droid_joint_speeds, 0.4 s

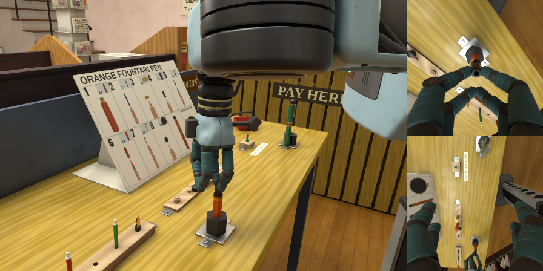R joints 45 109 -7 141 -51 102 62, 250 -299 330, 0 0 -100, -97 26 0, 112, tips 19 -66 131, 19 66 131, -19 66 131, -19 -66 131. L joints 95 38 -106 121 -94 79 -161, 374 101 114, 1 4 -100, -45 89 3, 9, tips 19 14 130, 19 -11 130, -19 -4 131, -19 7 131. Torso joints 783. Base. Camera 305 626 397, 15 -93 -34, -98 -17 4

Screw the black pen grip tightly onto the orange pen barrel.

[0.00, 0.00, 0.00, 0.00, 0.00, 0.00, 0.00, 0.00, 0.000, 0.000, 0.000, 0.000, 0.000, 0.000, 0.000, 0.000, 0.000, 0.000, 0.000, 0.000, -0.01, 0.00, 0.01, 0.00, 0.00, 0.00, -0.05, 1.00, 0.000, 0.000, 0.000, 0.000, -0.003, 0.002, 0.000, -0.005, 0.003, 0.000, 0.000, 0.000, 0.000, 0.000, 0.000, 0.000]
